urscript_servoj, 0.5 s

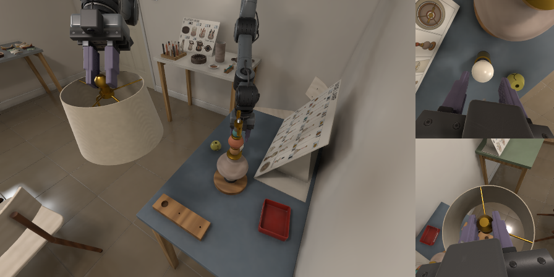R joints 44 0 -19 69 -10 -65 23, 774 -97 1261, 72 9 -69, 14 -99 1, 26. L joints 16 -2 0 58 7 -75 -8, 499 230 877, -1 -1 -100, -3 -100 1, 52. Torso joints 689. Base. Camera 1105 139 1428, -73 -6 -68, -8 100 0
servoj([0.7702, 0.0002, -0.3316, 1.2004, -0.1830, -1.1280, 0.3956]) # right
rq_move(185) # right
servoj([0.2774, -0.0415, -0.0058, 1.0168, 0.1227, -1.3024, -0.1347]) # left
rq_move(115) # left
set_torso([0.689])
set_base([0.000, 0.000, 0.0000])

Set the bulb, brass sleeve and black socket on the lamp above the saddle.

rq_move(214) # right
servoj([0.3104, -0.0419, 0.0033, 0.8914, 0.1164, -1.2036, -0.1240]) # left
rq_move(82) # left
set_base([0.000, 0.000, 0.0001])
